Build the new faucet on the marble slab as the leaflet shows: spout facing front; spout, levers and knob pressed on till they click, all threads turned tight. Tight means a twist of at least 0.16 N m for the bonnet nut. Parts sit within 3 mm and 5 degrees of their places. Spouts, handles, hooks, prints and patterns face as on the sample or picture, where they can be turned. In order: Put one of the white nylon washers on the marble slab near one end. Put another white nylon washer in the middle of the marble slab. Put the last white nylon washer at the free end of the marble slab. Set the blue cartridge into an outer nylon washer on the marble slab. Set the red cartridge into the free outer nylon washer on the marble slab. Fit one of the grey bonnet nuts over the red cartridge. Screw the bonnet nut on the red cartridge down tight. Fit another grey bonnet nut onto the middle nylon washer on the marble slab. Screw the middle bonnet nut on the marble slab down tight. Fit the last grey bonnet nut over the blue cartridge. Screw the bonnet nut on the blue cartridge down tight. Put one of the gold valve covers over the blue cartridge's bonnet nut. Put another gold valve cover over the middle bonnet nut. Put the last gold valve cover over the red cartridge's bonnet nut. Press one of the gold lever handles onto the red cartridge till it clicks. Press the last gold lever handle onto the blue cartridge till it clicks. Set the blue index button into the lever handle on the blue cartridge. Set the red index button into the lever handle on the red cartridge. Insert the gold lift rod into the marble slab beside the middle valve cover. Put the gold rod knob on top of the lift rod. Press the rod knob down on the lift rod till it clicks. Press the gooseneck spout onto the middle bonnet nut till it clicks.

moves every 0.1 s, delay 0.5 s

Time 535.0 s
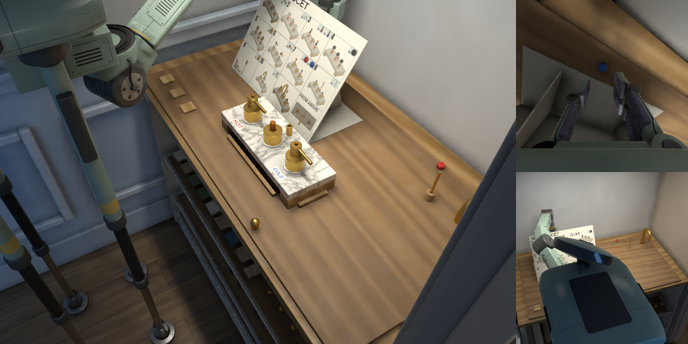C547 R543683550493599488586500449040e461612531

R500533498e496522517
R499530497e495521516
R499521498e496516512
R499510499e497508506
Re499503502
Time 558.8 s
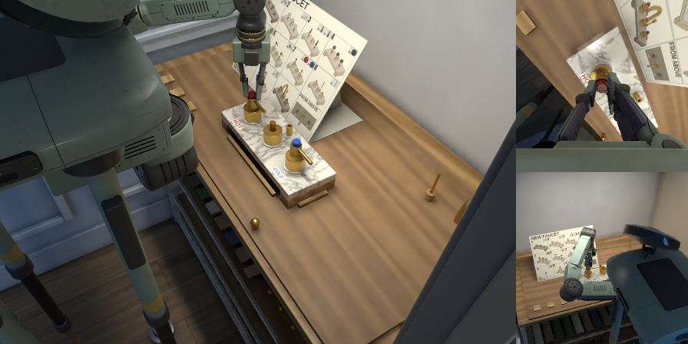C547 R491668478500600500600500500018e403628480

R501508500
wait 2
R500505500
R500502500500500500516
hold
R500501500
R500499500
hold
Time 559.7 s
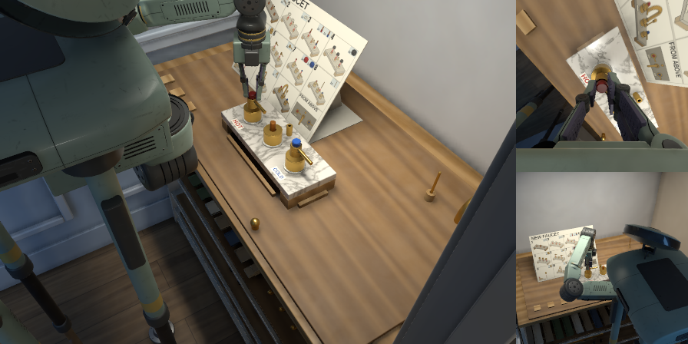C547 R491669478500600500600500500018e403628480

hold
hold
hold
R500495500
R501488500500500500494
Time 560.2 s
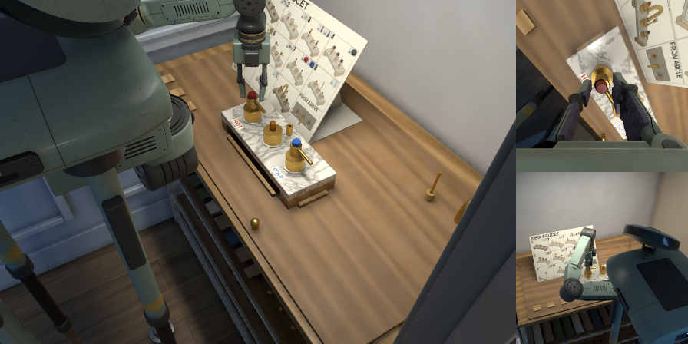C547 R491669478500600500600500500034e403628480

R503477498
R508470496
R520472489
R534478482
R544491476e545486514
R548499473e553498519
R550504472e556499517
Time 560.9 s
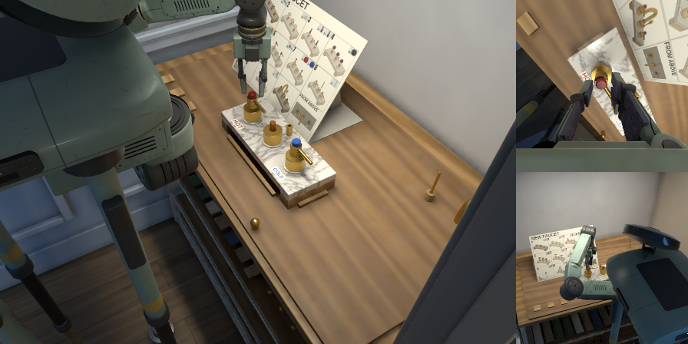C547 R491664477500600500600500500028e404626480

R549504473
R549504472
R549504472e555498503
R551505472e560507504
R550505473e557505499
